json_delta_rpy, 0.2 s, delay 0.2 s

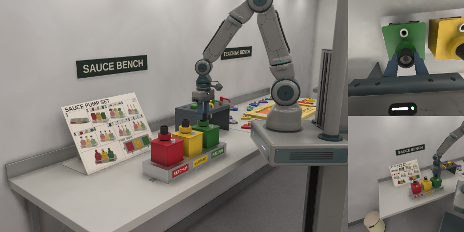R 395 -89 187, 0 0 -100, 65 76 0, 32. Base. Camera 508 1374 564, 1 -97 -25, -100 -1 -1

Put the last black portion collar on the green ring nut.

{"arm": {"position": {"x": 0.2, "y": 0.1, "z": 3.1}, "grip": 0.50}}
